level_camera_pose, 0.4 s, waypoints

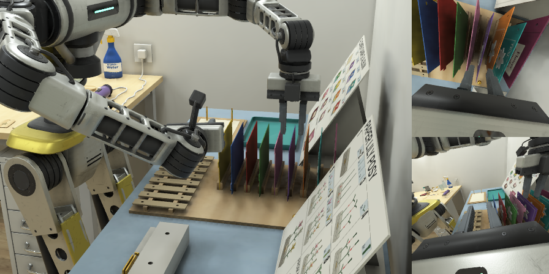R -12 390 1068, 16 9 98, 99 -7 -16, 28. L 186 433 1151, 0 100 0, 97 0 -23, 28. Base. Camera 585, -1 36 93, 100 1 0
R497598517516509598599493484028 L546608538500600500597500477028 B500500500

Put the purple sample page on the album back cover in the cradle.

R499600520523501597597500477028
